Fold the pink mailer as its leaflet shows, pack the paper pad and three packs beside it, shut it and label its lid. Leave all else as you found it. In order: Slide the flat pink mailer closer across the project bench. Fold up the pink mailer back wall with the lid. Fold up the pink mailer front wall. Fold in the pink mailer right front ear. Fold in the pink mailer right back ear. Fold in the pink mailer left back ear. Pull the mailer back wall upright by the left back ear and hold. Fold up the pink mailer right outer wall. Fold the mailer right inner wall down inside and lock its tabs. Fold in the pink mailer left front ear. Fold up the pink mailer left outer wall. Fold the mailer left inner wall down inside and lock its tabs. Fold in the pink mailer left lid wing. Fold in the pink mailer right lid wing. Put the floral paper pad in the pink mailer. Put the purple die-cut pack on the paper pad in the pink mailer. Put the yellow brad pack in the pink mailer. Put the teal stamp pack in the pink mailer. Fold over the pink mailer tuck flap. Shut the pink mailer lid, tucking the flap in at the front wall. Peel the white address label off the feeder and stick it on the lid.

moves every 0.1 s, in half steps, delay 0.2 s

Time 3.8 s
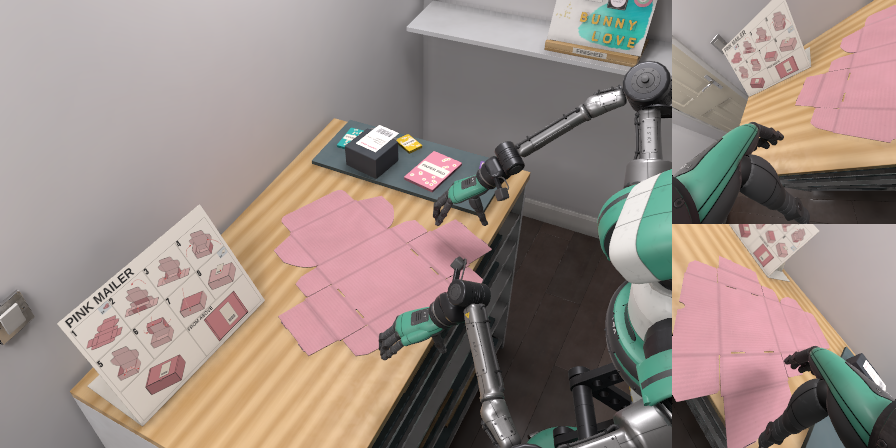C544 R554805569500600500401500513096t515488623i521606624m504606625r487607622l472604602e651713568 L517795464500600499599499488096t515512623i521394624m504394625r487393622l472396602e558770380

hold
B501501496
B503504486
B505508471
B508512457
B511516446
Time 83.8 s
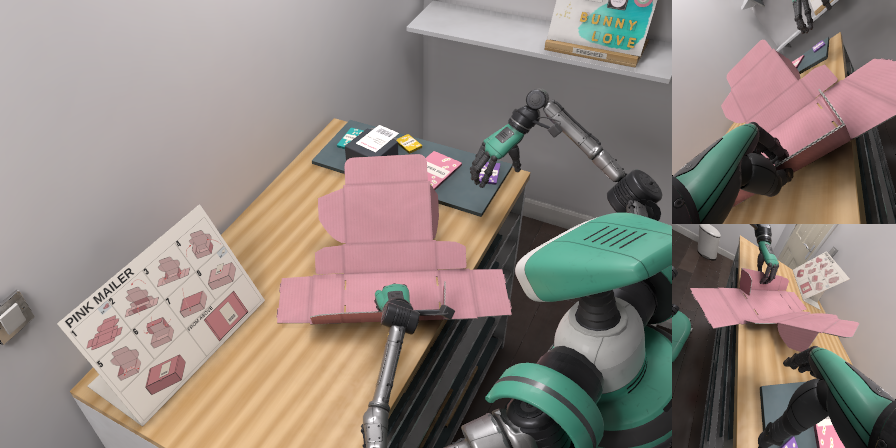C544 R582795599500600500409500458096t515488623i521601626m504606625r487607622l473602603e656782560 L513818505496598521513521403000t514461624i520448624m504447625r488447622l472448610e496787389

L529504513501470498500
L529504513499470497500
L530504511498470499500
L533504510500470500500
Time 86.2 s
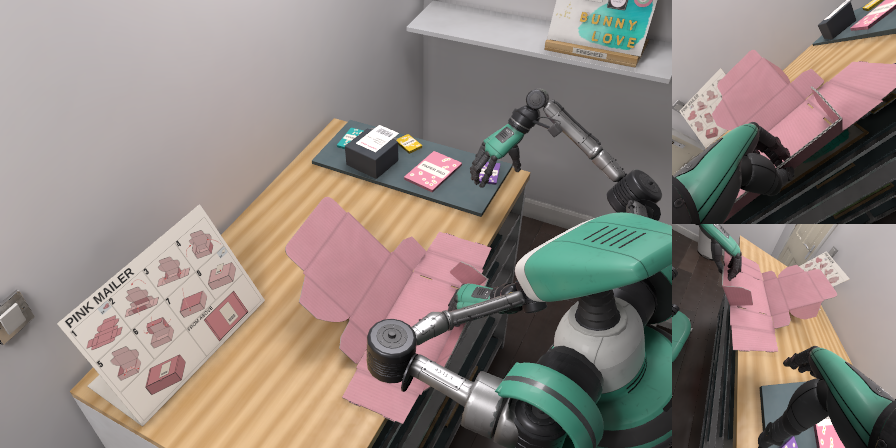C544 R582795599500600500409500458096t515488623i521601626m504606625r487607622l473602603e656782560 L550818502480598510583522449000t516460624i522446625m504447625r487449621l473450609e505770445

L506502488500510500500e496480491
L506502488500510500500e494484490
Le496490491
L504502497499502497500
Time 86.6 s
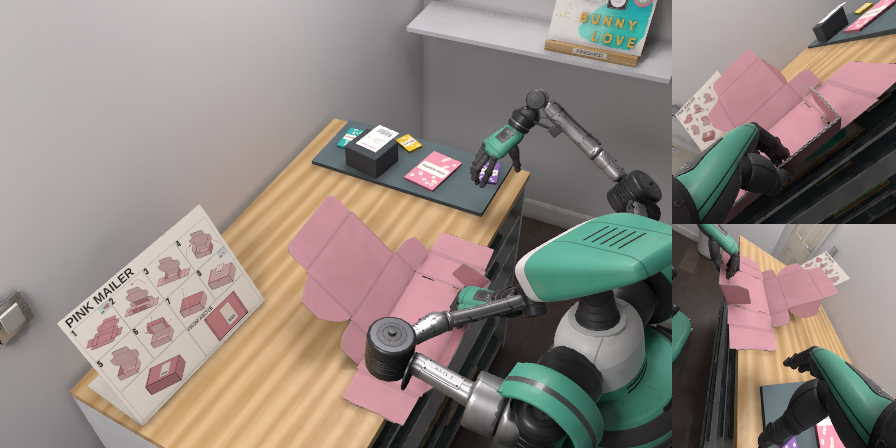C544 R582795599500600499409500458096t515488623i521601626m504606625r487607622l473602603e656782560 L551818500481597511580522444000t516460623i522446625m504447625r487450620l473450609e504766443

hold
hold
Lt501484493i499510496m500504498r501502499
Lt500494498i499503499m500501499r500501500
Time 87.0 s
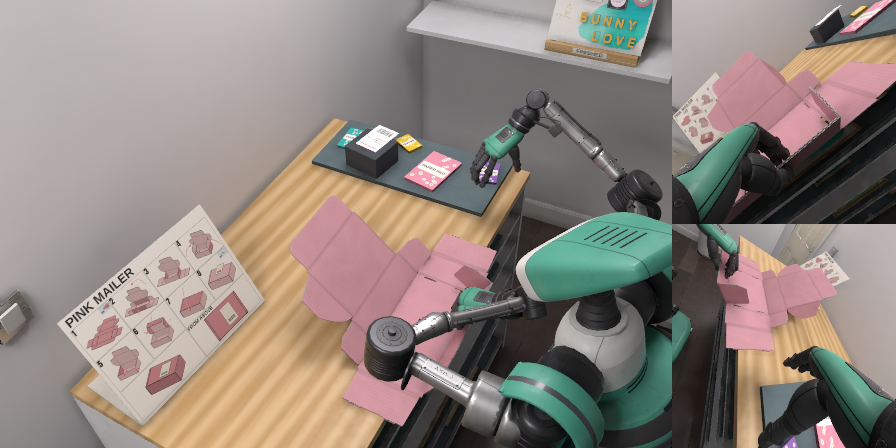C544 R582795599500600499409500458096t515488623i521601626m504606625r487607622l473602603e656782559 L551818500481598511580522443000t516460624i522446625m504447625r487450620l473450609e504765443

Lt500501500i500499500m500499500r500499500l500499500
Lt500501500i500498500m500498500l500498500
Lt500501500i500498500m500498500r500498500l500497500
Lt500502500i500498500m500497500r500497500l500497500
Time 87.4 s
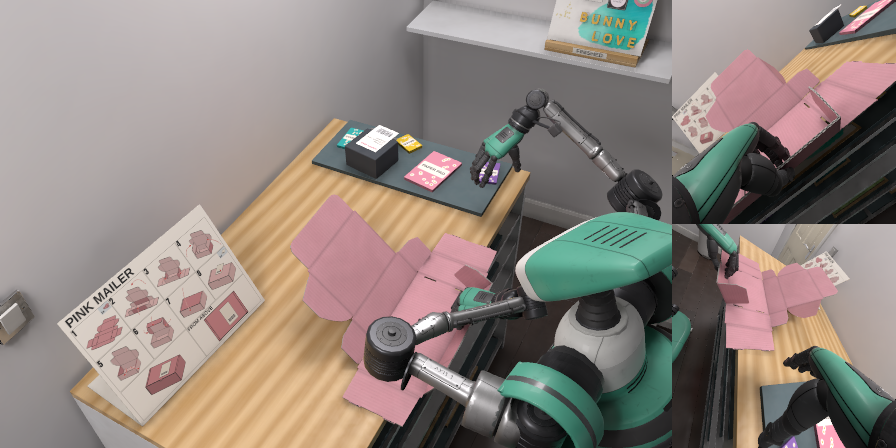C544 R582795599500600499409500458096t515488623i521601626m504606625r487607622l473602603e656782559 L551818500482598511580521443002t516462624i522444625m504446625r487449620l473449609e504766443

Lt500505500i500494500m500493500r500492500l499494500
Lt500511500i500489500m500488500r500485501l499485500
L500498500t499514500i500486500m500486500l499481501
Lr500489501
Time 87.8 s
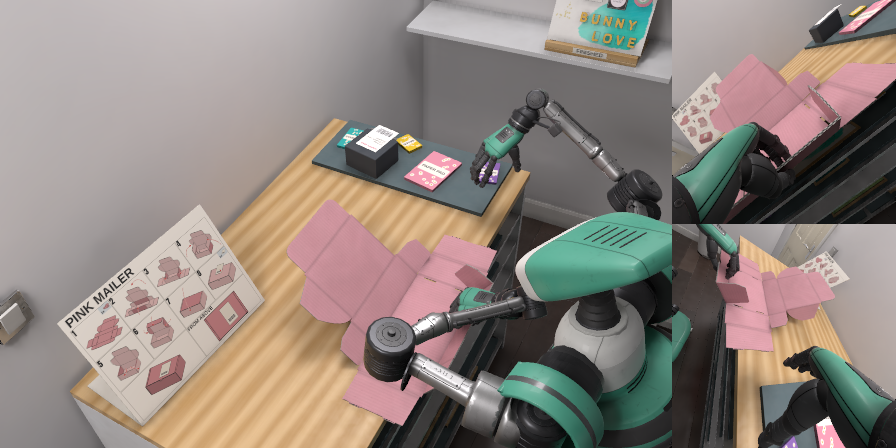C544 R582795599500600499409500458096t515488623i521601626m504606625r487607622l473602603e656782560 L551818500482598511580521443015t516468624i522437625m504438625r487440621l473440609e504766442

Lr500493500l500492500
Lr500495500
hold
hold
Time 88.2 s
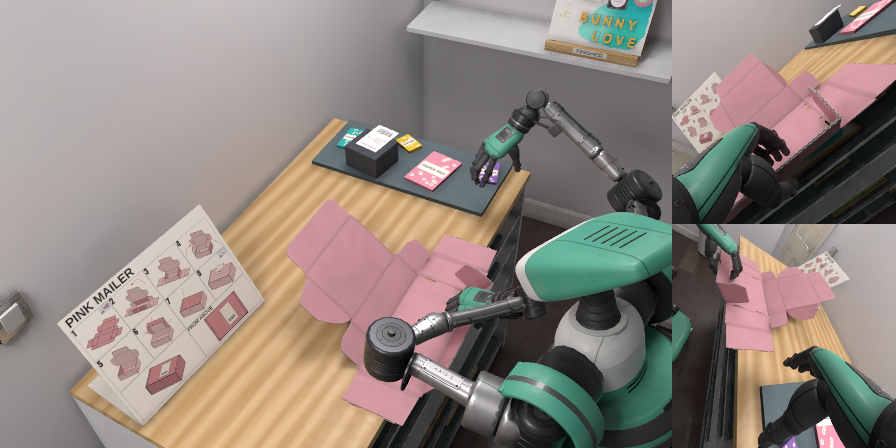C544 R582795599500600500409500458096t515488623i521601626m504606625r487607622l473602603e656782559 L551818500482598511580521443035t515478624i522428625m504428625r487428621l472425609e504766442

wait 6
L501496498
L509476496e505464503
L516456490e513434505
L522448487e518418500
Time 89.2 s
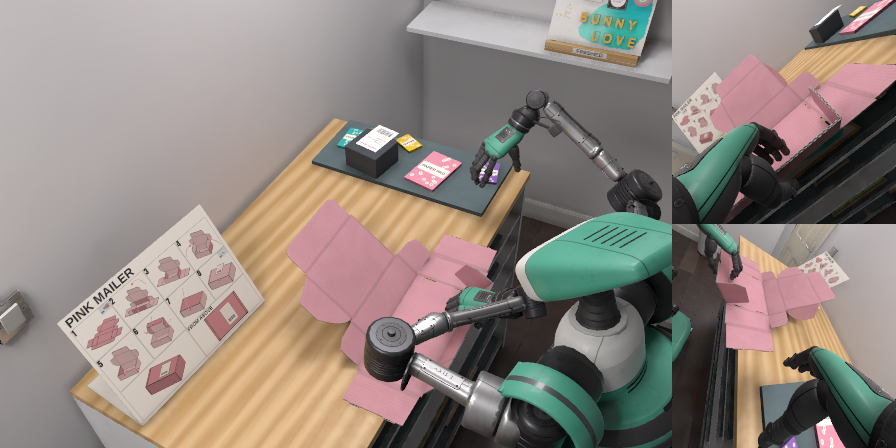C544 R582795599500600499409500458096t515488623i521601626m504606625r487607622l473602603e656782560 L552816500482598511580521443036t515478624i522427625m504428625r487427622l472425609e505763443

Re500500500 L521446490500502500500t500504500i499497500m500496500r500497500l500497500e521418493
L503444499497506496500t500509500i499491500m500491500r500491500l500492500e510432471
R495504497 L482444509495510493500t500514500i500487500m500486500r500486500l500487500e489462452
R465514489499498497500 L455444522492518489500t500517500i500484500m500484500r500484500l501487499
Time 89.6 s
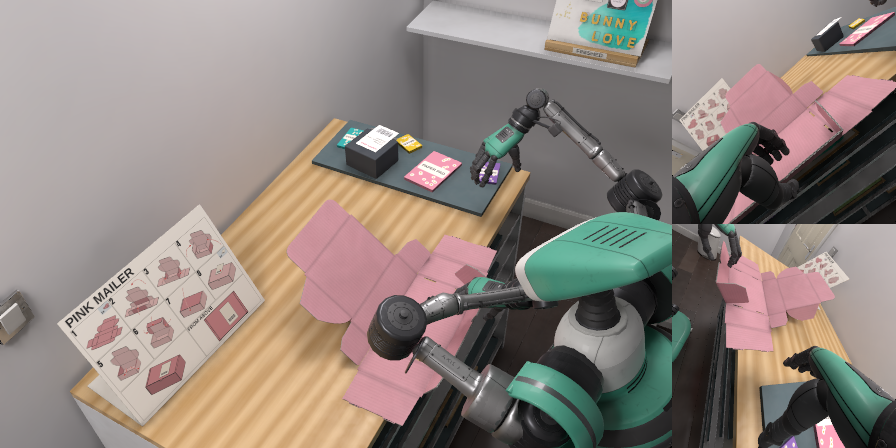C544 R582795599500600499409500458096t515488623i521601626m504606625r487607622l473602603e656782560 L555805498483598511579520442044t515482624i521424625m504424625r487423622l472421609e508746440

R436530481496496494500 L438452529490526488500t500518500i500483500m500483500r500484500l500488497
R421534478495498493500 L439468523492530489500t500517500i500484500m500483500r500485500l500487494
R421536478493498492500 L454486511494534495500t500514499m500486500r500486500l499489495
R425534476492496494500 L467498499496536498500i500493499
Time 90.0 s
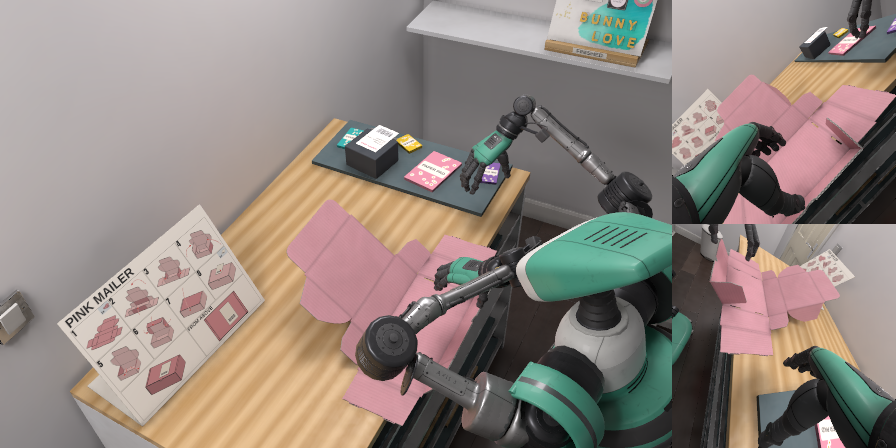C544 R571800595503600497410502457096t515488623i521601626m504606625r487607622l473602603e647785561 L544795503492600507568510428088t515505624i521401626m504402625r487402622l473404607e500747425

R425534476494496495500 L471504495496536498500l499495497
R422536476496498496500 L472506493496536498500
R420536477494498495500 L473506495496538498500e488522444
R422536476495496493500 L473506495496538498500
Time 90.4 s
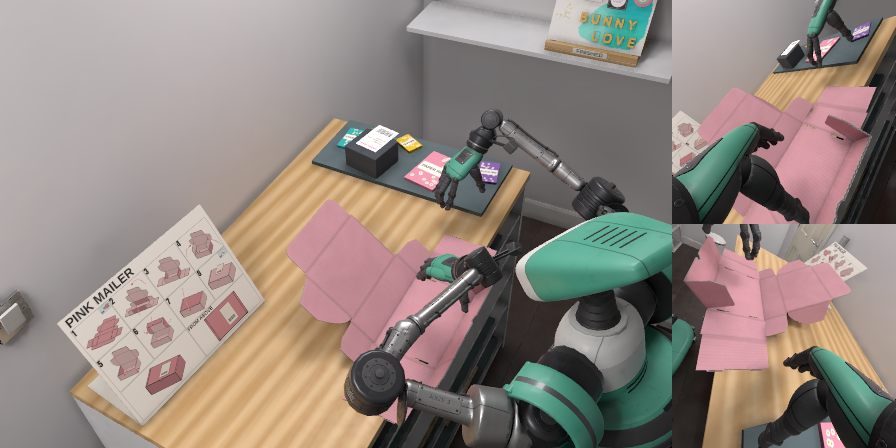C544 R554808590509599492411504454096t515488623i521601626m504606625r487607622l473602603e632788561 L538795502496600505547506412096t515512623i521396625m504394625r487394622l472398604e496754412

R429532477496496496500 L471506495496536500500
R455520486496498498500 L471506495496536500500
L473506495496536498500
L473506495496536498500
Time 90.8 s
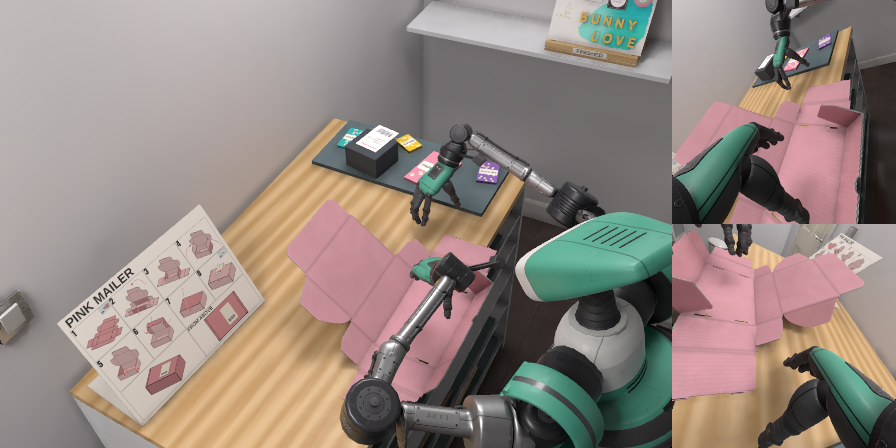C544 R540815585513598488413506452096t515488623i521601626m504606625r487607622l473602603e618788559 L531797501498600502517502401096t515512623i521396625m504394625r487394622l472399604e494758403

L474506494496538498500
L473506495496538498500
L473510495497536501500
L474528498497536501500
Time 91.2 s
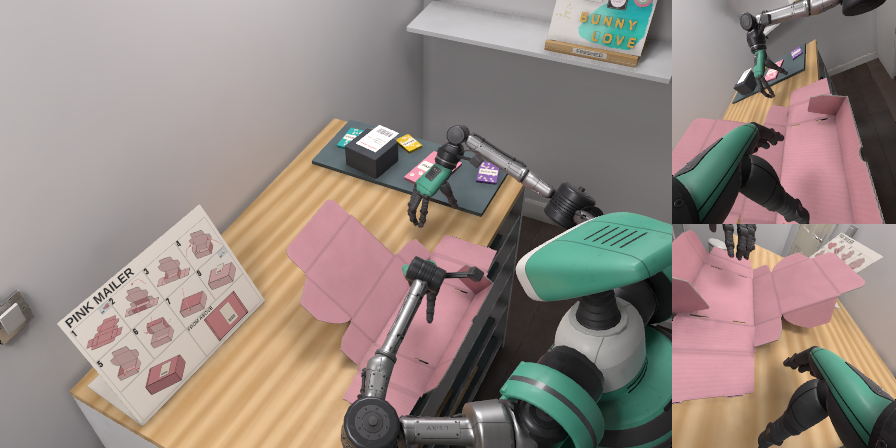C544 R540815585513598488413506452096t515488623i521601626m504606625r487607622l473602603e618788559 L526799500500600499492499400096t515512623i521396625m504394625r487394622l472399604e494763398

L478550500498536499500e498526499
L482576504498538499500e497534505
L484588505500534500500e498540513
L491560504500522500500
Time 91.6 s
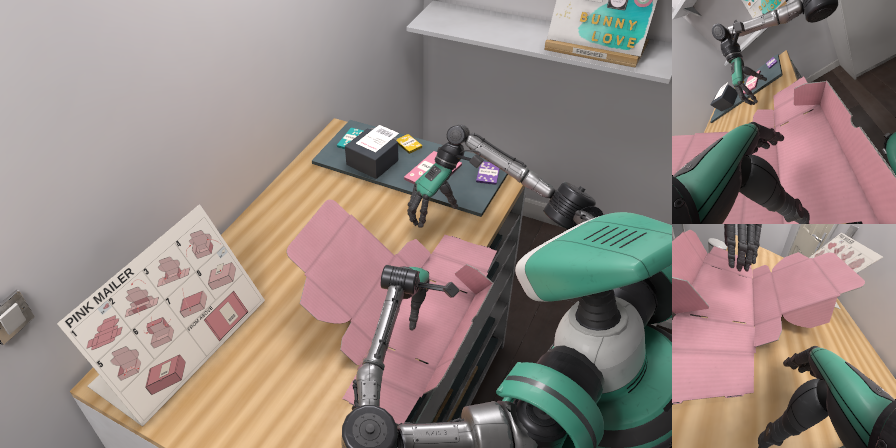C544 R540815585513598488413506452096t515488623i521601626m504606625r487607622l473602603e618788559 L521809500500600498465498406096t515512623i521396625m504394625r487394622l472399604e493769398

L497520501
hold
R501498498
hold
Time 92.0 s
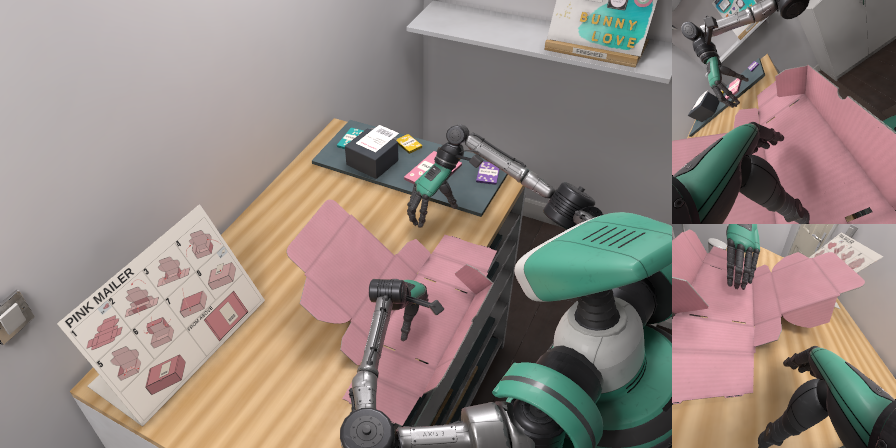C544 R540815585513598488413506452096t515488623i521601626m504606625r487607622l473602603e618788559 L520817501500600498456498410096t515512623i521396625m504394625r487394622l472399604e493773399

L500500500
hold
hold
hold
hold
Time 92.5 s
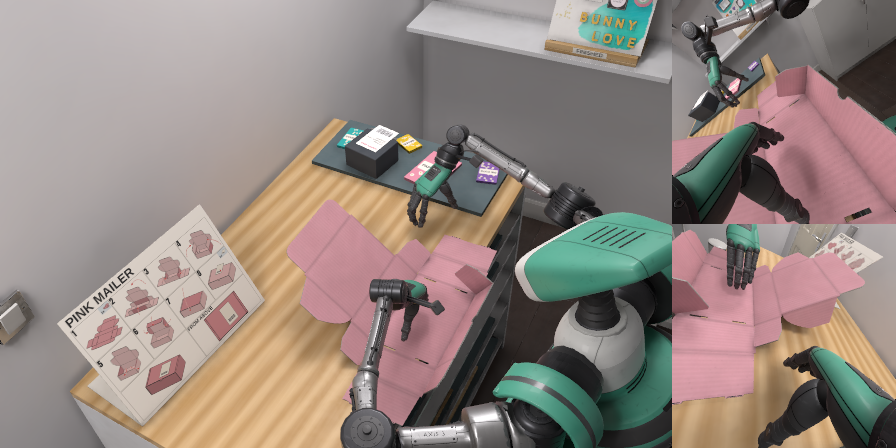C544 R540815585513598488413506452096t515488623i521601626m504606625r487607622l473602603e618788559 L520817501499600498456498410096t515512623i521396625m504394625r487394622l472399604e493773399

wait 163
R477510488 L501520507
R455520477500498500500 L500538513
R455520470495494493500 L498542513
R465514467489492486500 L497534505
R471510465488492483500 L499528497
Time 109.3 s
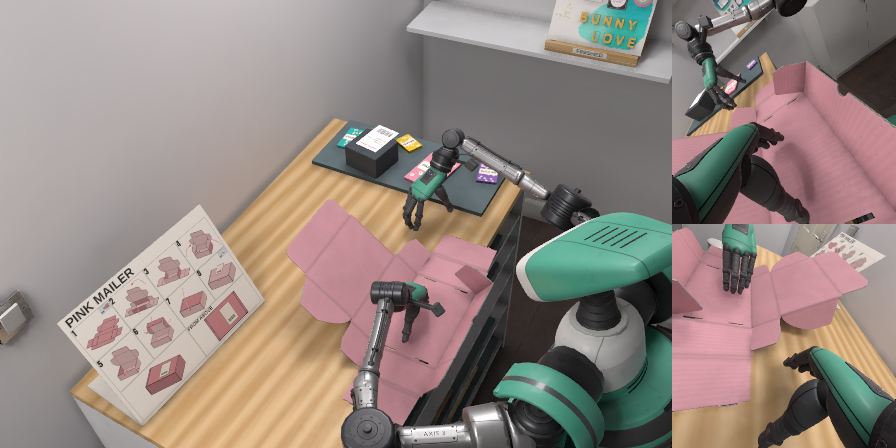C544 R534818582514598487413506451096t515488623i521601626m504606625r487607622l473602603e612788557 L520822503499600498456498410096t515512623i521396625m504394625r487394622l472399604e493775401

R473508469488494483500 L499530493
R482508482493496487500 L498528495
R491504495 L499526497493500501500
Lm499501502
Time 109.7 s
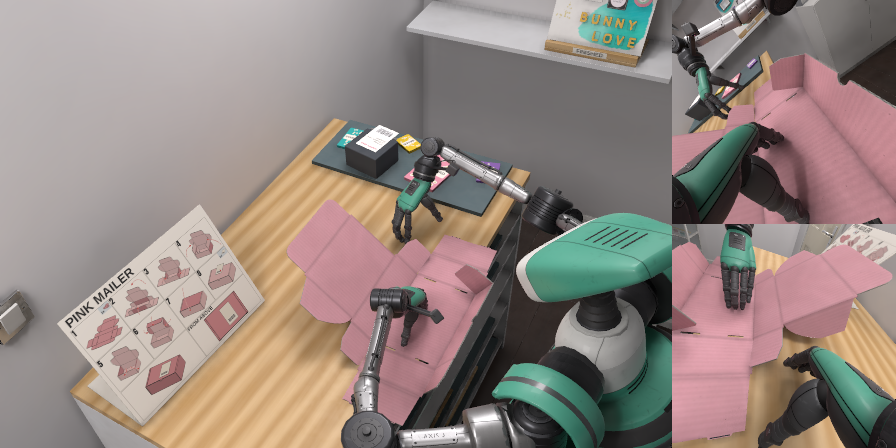C544 R529819574527594480417512445096t515488623i521601626m504606625r487607622l473602603e600784552 L520825503500600501456501410096t515512623i521396625m504393623r487394622l472399604e493777399

Li500498499m499501503
Lt501499500i500497499
Lm499501503
R497502505 Lm499501503
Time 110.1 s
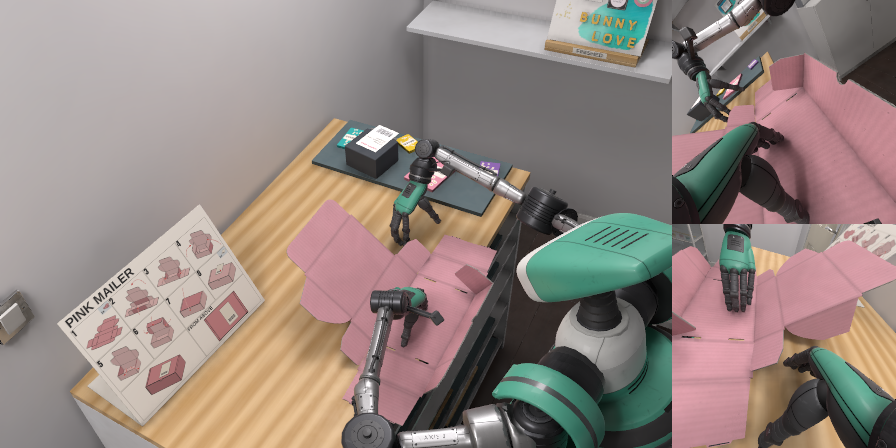C544 R528820574528594480417513445096t515488623i521601626m504606625r487607622l473602603e599783552 L520825503500600502456502410096t514513623i521396625m504393624r487394622l472399604e493777399

R496504507 Li500499500
R496502504 Li500501500m499501503
Lt501498501
hold
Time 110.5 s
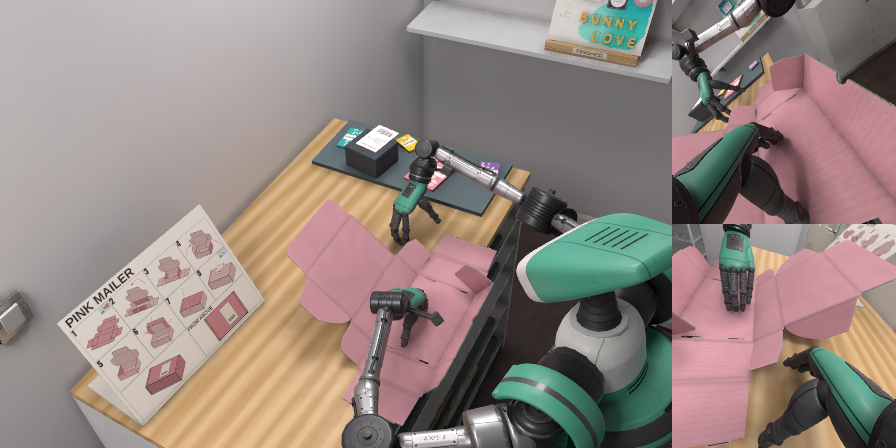C544 R528820574528594480417513445096t515488623i521601626m504606625r487607622l473602603e599783552 L520825503500600503456502410096t515513622i521393624m504393625r487394622l472399604e493777398

hold
Lt501498500
hold
hold
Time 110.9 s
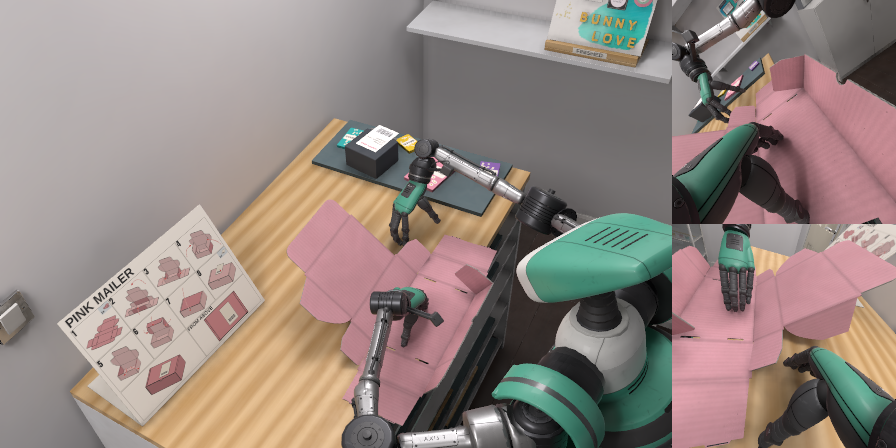C544 R528820574528594480417513445096t515488623i521601626m504606625r487607622l473602603e599783552 L520825503500600503456503410096t515513623i521394624m504394626r487394622l472398604e493777398

R517500493 L499530497t501497501
R535498484e562532527 L498534499t502496501
R546500481 Lt502495501m498501501
R542498479497500501500 Lt501495501
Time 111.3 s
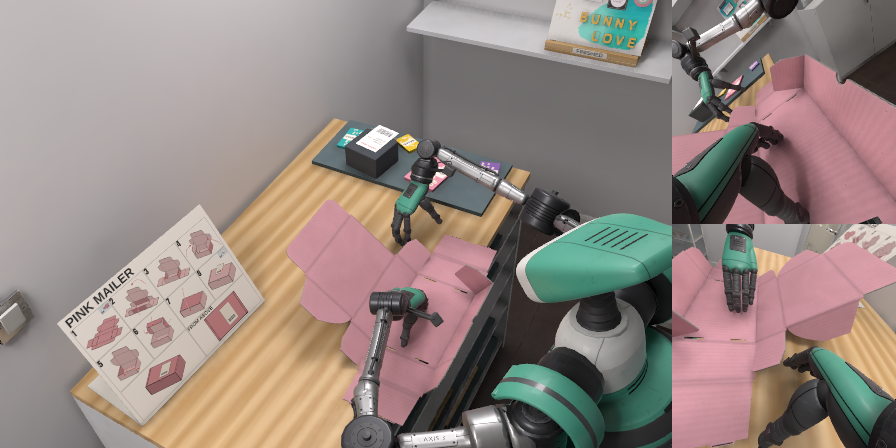C544 R532819572527594481417513445096t515488623i521601626m504606625r487607622l473602603e605787554 L519825503500600503456503410096t515513622i521394624m505393626r487394622l472398604e493777398

R538496479i501505498
R536492478498496499500i501506498 Lm498502502
R532488476498494499500i501507498
R526486475497490501500i501507498
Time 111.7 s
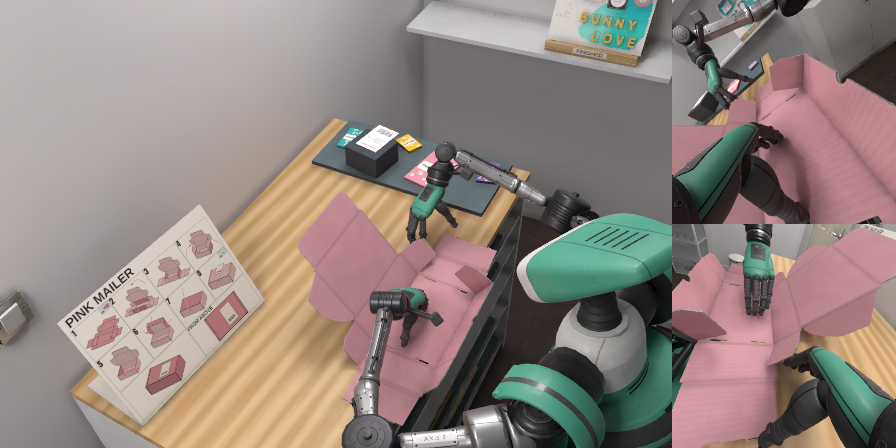C544 R541817567526594481418512444096t515488623i521603625m504606625r487607622l473602603e618792558 L519825503500600502456502410096t515512622i521394624m504393625r487394622l472398604e493777399

R519484471501486503500 Lt501496501
R509482469505482503500 Lm498503502
R500480469509478505500
R493480470508474506500i501502499
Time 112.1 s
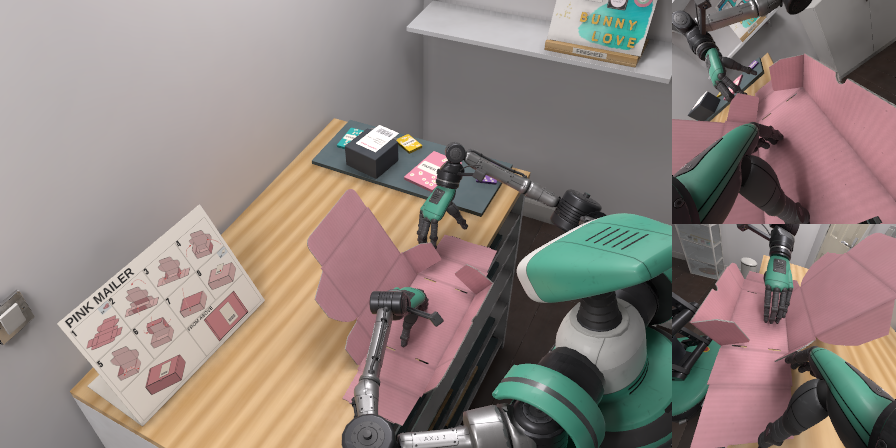C544 R546813560526595485423511437096t515488623i521607624m504606625r487607622l473602603e622793558 L519825503500600503456502410096t515512622i521394624m504393625r487394622l472398603e493777399

R492488480504484504500i501502499
Ri501502499
Ri500501500
R497502505 Lm497503503
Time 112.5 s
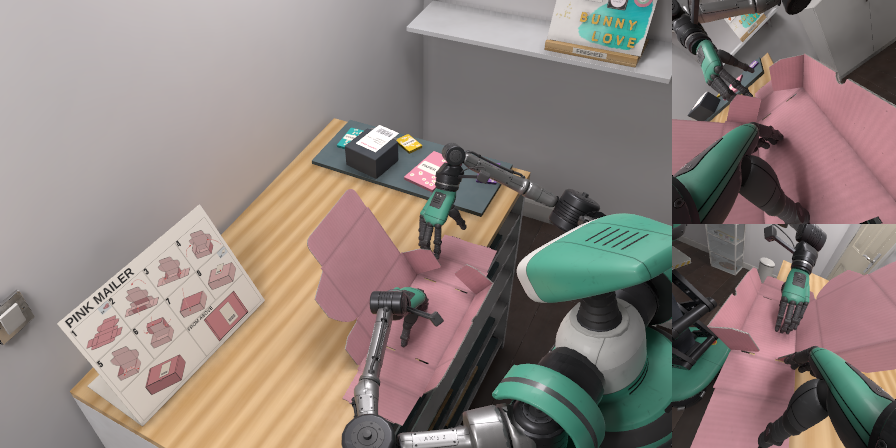C544 R545810556524597492430512429096t515488623i522605624m504606625r487607622l473602603e621793558 L519825503500600503456502410096t515513622i521394624m504393625r487394622l472398603e493777399

Ri499501500m501501500
hold
Lt501495501
hold
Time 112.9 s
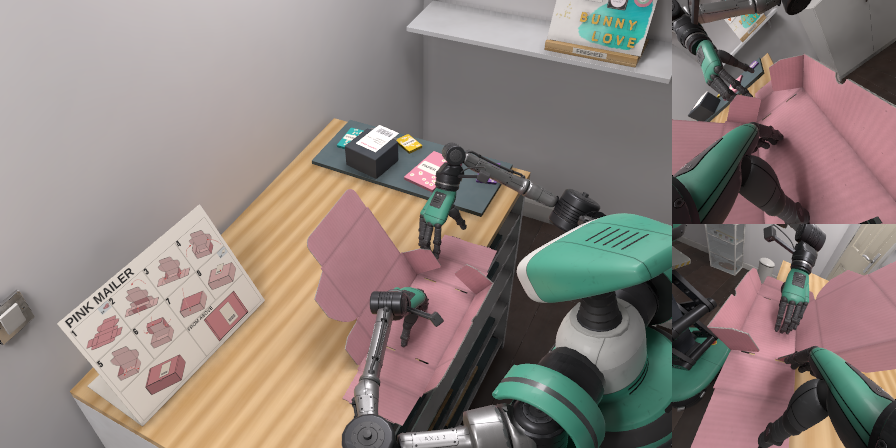C544 R545810556524597492430512429096t515488623i521605624m504606625r487607622l473602603e621793558 L520825503500600503456502410096t515512622i521394624m504393625r487394622l472398603e493777399

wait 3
Rm500501499 Lm498504503
hold
Lt500496501
Lm498504502
hold
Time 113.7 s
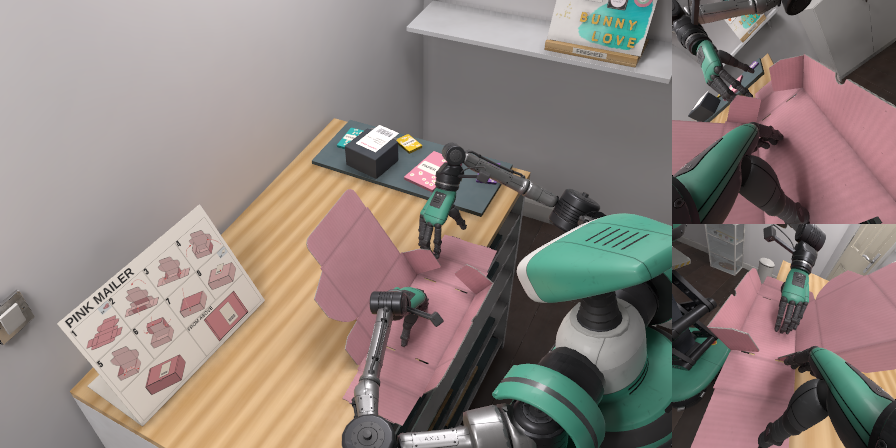C544 R545810556524597492430512429096t515488623i521604625m504606625r487607622l473603603e621793558 L520825503500600503456503410096t515512622i521394624m504394625r487394622l472397603e493777398

hold
Rm501501500 Lm498503502
hold
Rm501501501
hold
hold
hold
Rm500499500
hold
Rm499500499
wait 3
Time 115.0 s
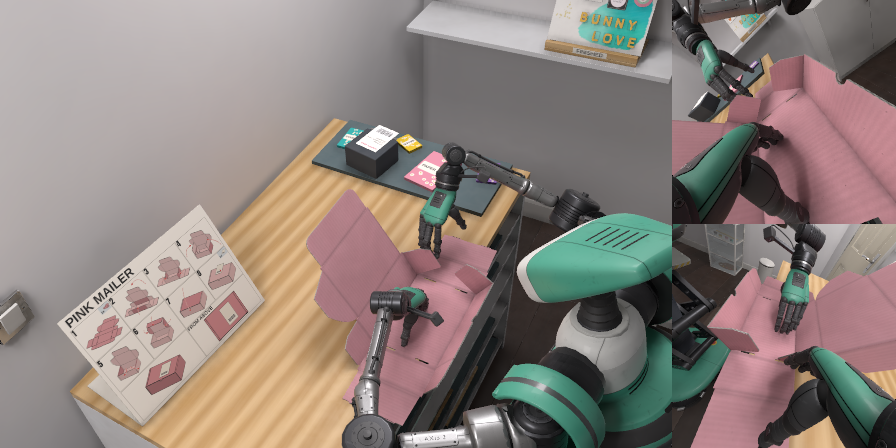C544 R545810556524597492430511429096t515488623i521604625m504606625r487607622l472603603e621793558 L520825503500600503456502410096t515512622i521394624m504394625r487394622l472397603e493777399

hold
hold
hold
Rm501500500
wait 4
R496502503500498500500
hold
Lt501496500
hold
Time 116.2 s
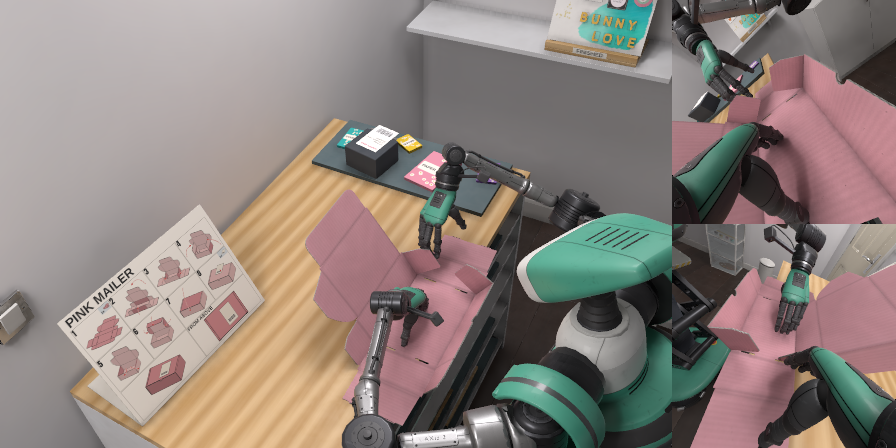C544 R545810556524597492431511429096t515488623i521604625m504606625r487607622l472603603e621793558 L520825503500600503456502410096t515512622i521394624m504394625r487394622l472397603e493777399

Lt501496501
Rm500501501 Lt501495501
Lt501495502
hold
hold
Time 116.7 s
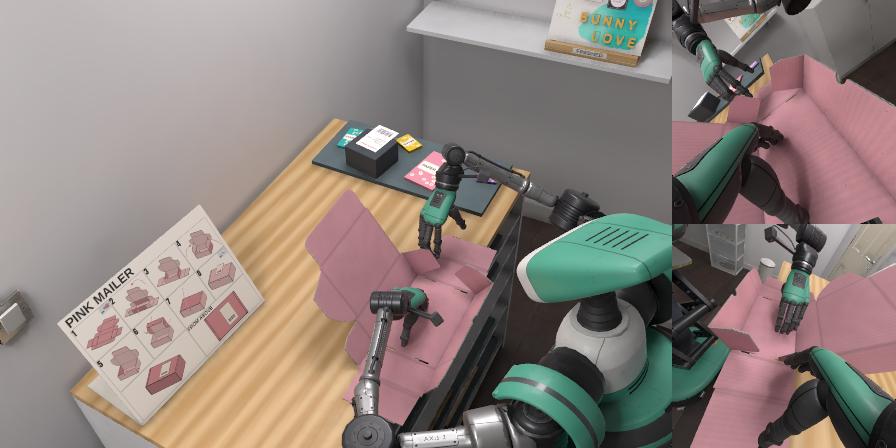C544 R545810556524597492431511429096t515488623i521604625m504607626r487607622l472603603e621793558 L520825503500600503456502410096t515512622i521394624m504394625r487394622l472397603e493777399

Rm500500499 Lt501495501
Lt501496500
hold
Lt501496501
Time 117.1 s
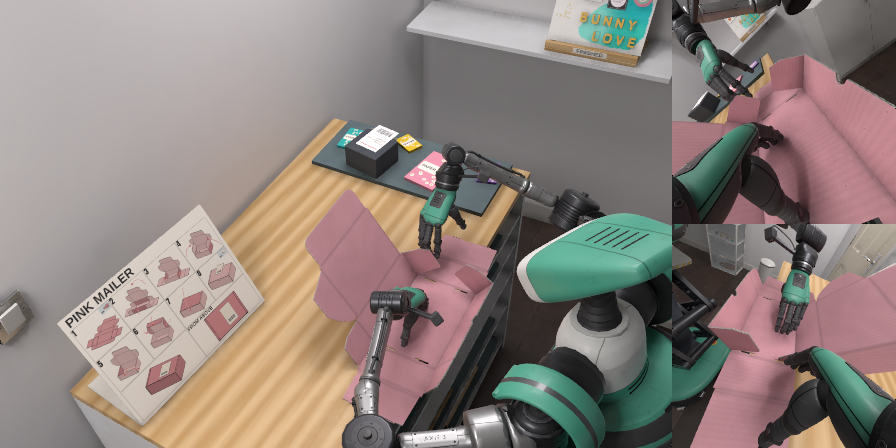C544 R545810556524597492431511429096t515488623i521604625m504606625r487607622l472603603e621793558 L520825503500600503456502410096t515512622i521394624m504393625r487394622l472397603e493777399

hold
hold
hold
Rm501500500
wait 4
Lm499503502
hold
hold
Rm500501500
hold
Lm498503503
hold
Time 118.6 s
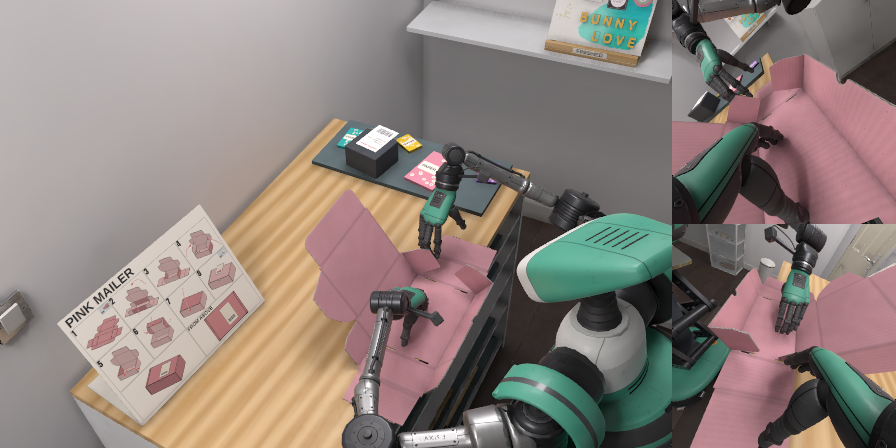C544 R545810556524597492431511429096t515488623i521604625m504607625r487607622l472603603e621793558 L520825503500600503456502410096t515512622i521394624m504393625r487394622l472397603e493777399

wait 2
Rm499500499
Lm498503502
hold
Lt500496500
hold
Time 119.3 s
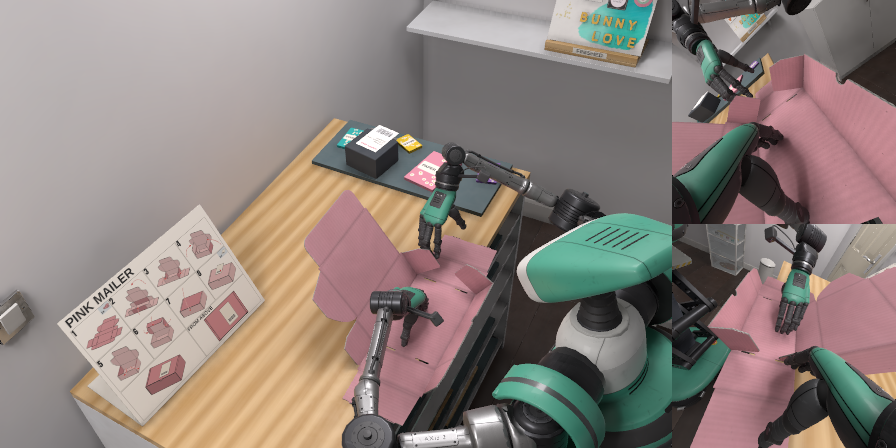C544 R545810556524597492431511429096t515488623i521604625m503606625r487607622l472603603e621793558 L520825503500600503456502410096t515512622i521394624m504394625r487394622l472397603e493777399

Rm501500501 Lt500496501
hold
hold
Rm501501500 Lt500495501
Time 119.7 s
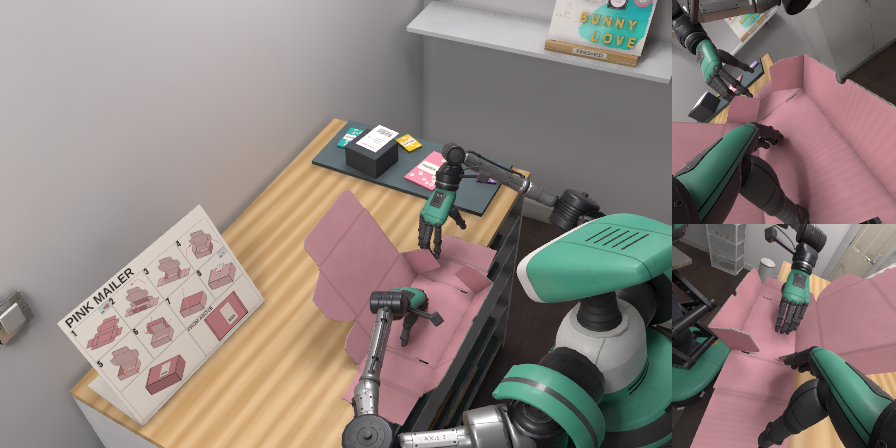C544 R545810556524597492431511429096t515488623i521604625m504606625r487607622l472603603e621793558 L520825503500600503456502410096t515512622i521394624m504394625r487394622l472397603e493777399

hold
hold
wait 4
R478496491495490488500e466478496
R459490479492480480500e431458490 Lm498504502
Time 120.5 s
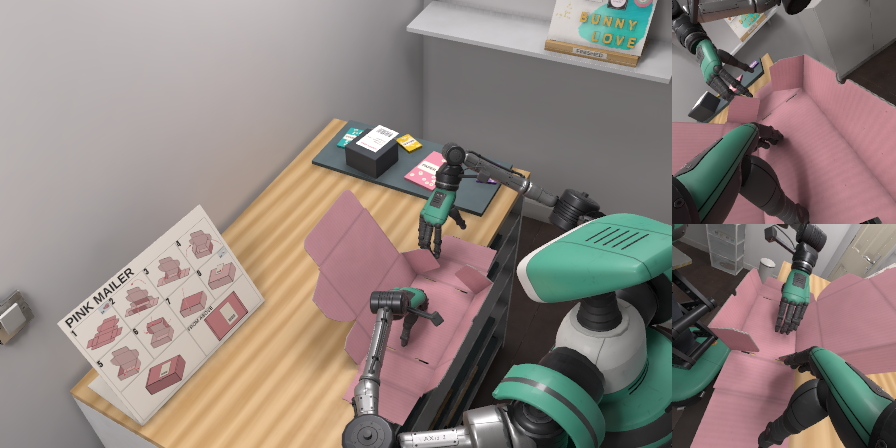C544 R545810556524597492431512429096t515488623i521604625m504606626r487607622l472603603e621793558 L520825503500600503456502410096t515511622i521394624m504393625r487394622l472397603e493777399

R449494472492478485500m500500499e427460485
R452504471493482492500e441470484 Lt501496501
R455514473495486497500m499501499e456478485
R459520475496488500500e464484486
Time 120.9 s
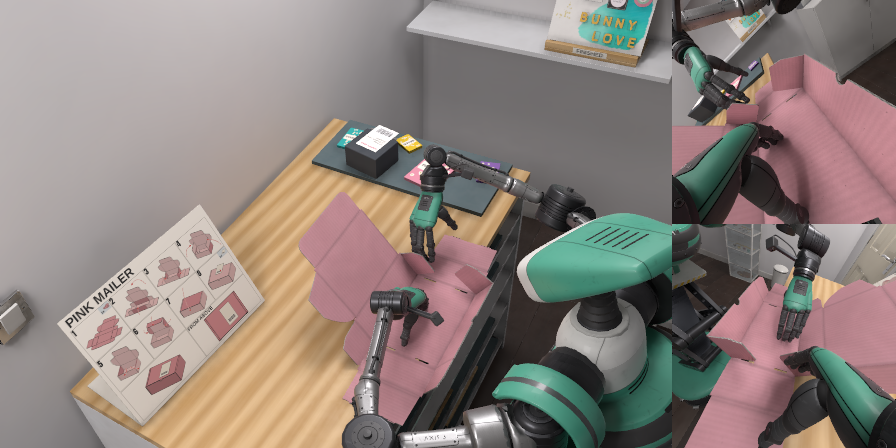C544 R538808551535593491442514420096t515488623i521604625m504605625r487607622l472603603e607785556 L520825503500600502456502410096t515511622i521394624m504393625r487394622l472397603e493777399

R462522474497492501500m500500501e470494485
R465520476497494501500l499503498e474502485
R478514486l499502499 Lm498503503
R492506498501500503500
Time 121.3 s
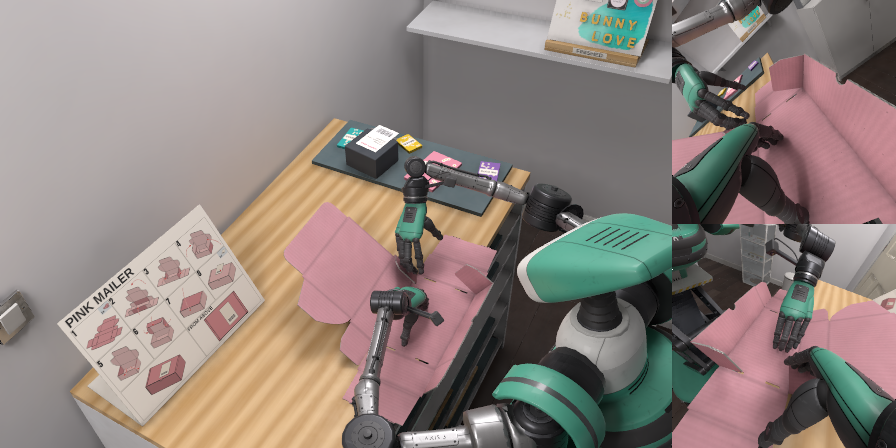C544 R530811544536593492448513415096t515488623i521604625m504607625r488606622l472603603e600783552 L520825503500600502456502410096t515511622i521394624m504394625r487394622l472397603e493777399

R505488503504502515500
R520474501507504526500
R525468499509506531500
R523468498509506531500
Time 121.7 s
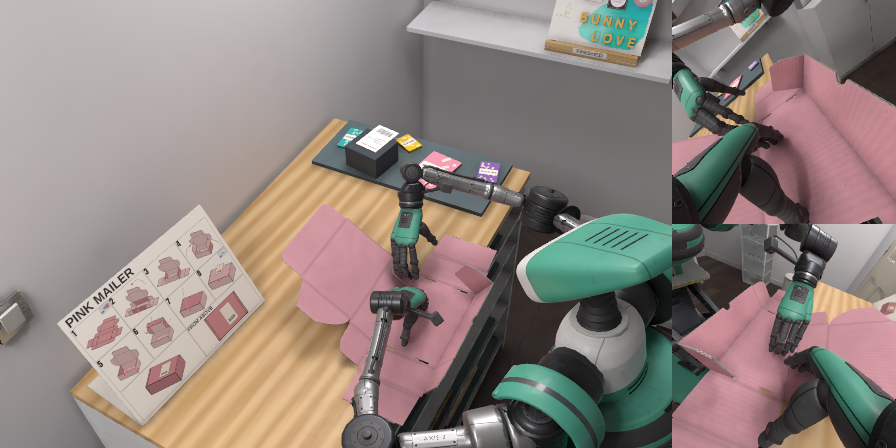C544 R529810543529596494448510415096t515488623i521604625m504606626r488606622l472605602e606784555 L520825503500600503456502410096t515511622i521394624m504393625r487394622l472397603e493777399

R522472496507504526500
R520474492505502521500
R514478489504502515500
R512482486
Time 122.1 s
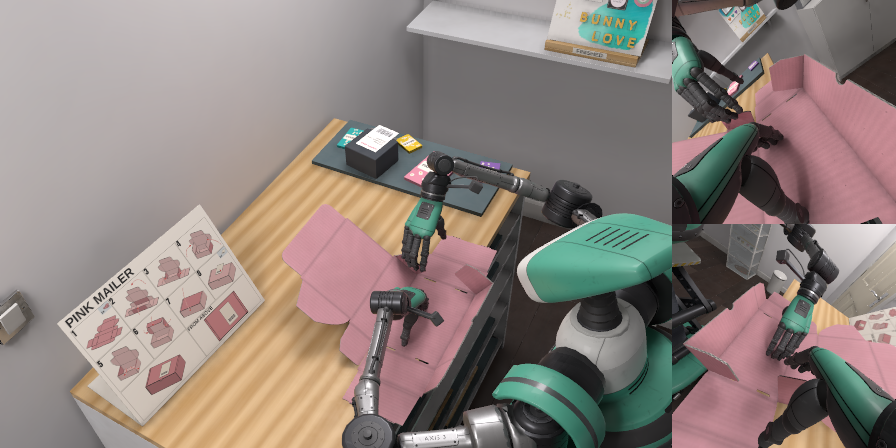C544 R534803541507600500443504418096t515488623i521604625m504606626r488607622l472605602e619786560 L520825503500600503456502410096t515511622i521394624m504394625r487394622l472397603e493777399

R509484482499500502500
R506486483
R503492490
hold
